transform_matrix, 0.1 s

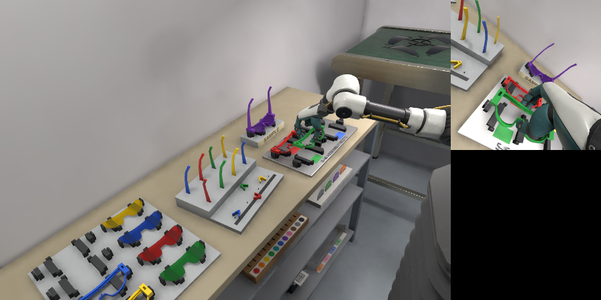R 455 -434 86, 0 1 -100, 95 -32 0, 29, tips 15 23 124, 24 66 126, 6 66 125, -10 42 56, -22 42 51. Base. Camera 297 516 697, 37 -74 -56, -91 -39 -9
matrix: 0.320 0.948 0.001 0.455 0.947 -0.320 0.010 -0.434 0.010 -0.002 -1.000 0.086; gripper: 0.029; thumb: 0.015 0.023 0.124; index: 0.024 0.066 0.126; middle: 0.006 0.066 0.125; ring: -0.010 0.042 0.056; little: -0.022 0.042 0.051
base: 0.000 0.000 0.000

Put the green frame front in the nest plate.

matrix: 0.320 0.947 0.004 0.455 0.947 -0.320 0.006 -0.433 0.008 0.002 -1.000 0.050; gripper: 0.014; thumb: 0.016 0.038 0.121; index: 0.023 0.056 0.124; middle: 0.006 0.060 0.123; ring: -0.011 0.042 0.056; little: -0.021 0.042 0.051
